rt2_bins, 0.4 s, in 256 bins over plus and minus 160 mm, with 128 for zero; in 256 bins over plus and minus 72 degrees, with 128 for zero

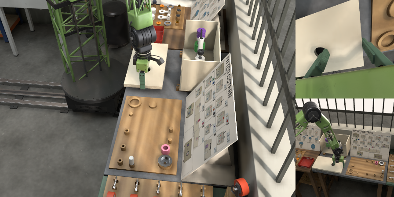R 787 -78 837, 0 0 -100, 73 -68 0, 91. Base. Camera 1702 -682 1819, -58 39 -71, 58 82 -2

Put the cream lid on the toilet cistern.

0 128 128 138 128 128 128 56 128 128 128
